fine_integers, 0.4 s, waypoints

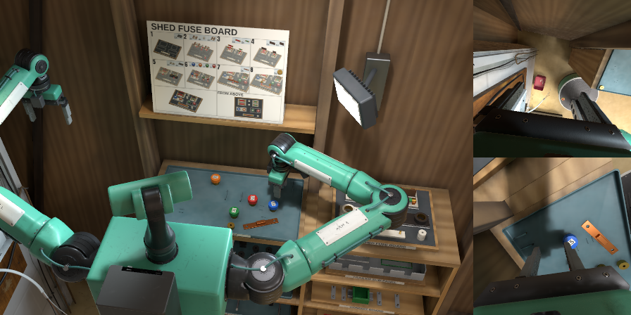R 538 -258 79, 9 -1 -100, -95 29 -9, 46. L 500 477 342, 0 0 -100, 0 -100 0, 110. Base. Camera -673 -312 1387, 71 12 -69, 15 -99 -2
53773,-25819,7907,-18252,24679,-905,4621,49951,47748,34153,31410,6,-35,11000,0,0,0

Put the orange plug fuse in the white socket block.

58251,-11280,5115,-21693,20477,-2364,4621,49939,47786,34142,31409,6,-19,11000,2,8,2
